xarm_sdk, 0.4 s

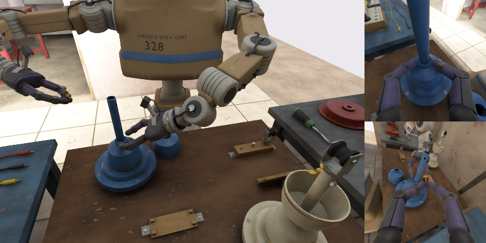R 419 -277 983, 30 89 -33, 93 -20 31, 0, tips 0 -6 146, 0 7 146. L 446 -132 869, -19 -85 -50, -97 22 0, 33, tips 0 24 146, 0 -26 146. Base. Camera 889 9 1263, -79 3 -61, 4 100 1
right.set_servo_cartesian([419.3, -277.1, 982.8, 136.7, -63.1, 117.7])
right.set_gripper_position(0)
right.move_thumb(0.0, -6.3, 145.6)
right.move_index(0.0, 7.2, 146.3)
left.set_servo_cartesian([446.0, -131.7, 869.1, -179.5, -60.1, -103.4])
left.set_gripper_position(221)
left.move_thumb(0.0, 23.7, 145.5)
left.move_index(0.0, -25.7, 146.4)
base.move(0.0, 0.0, 0.0)

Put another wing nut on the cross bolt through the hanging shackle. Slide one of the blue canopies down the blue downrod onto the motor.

right.set_servo_cartesian([418.9, -276.6, 983.1, 136.8, -63.1, 117.7])
right.move_thumb(0.0, 3.5, 141.1)
right.move_index(0.0, -9.0, 138.2)
left.set_servo_cartesian([407.8, -79.2, 885.8, -179.1, -60.6, -103.7])
left.set_gripper_position(448)
left.move_thumb(0.0, 41.7, 145.5)
left.move_index(0.0, -41.7, 146.4)
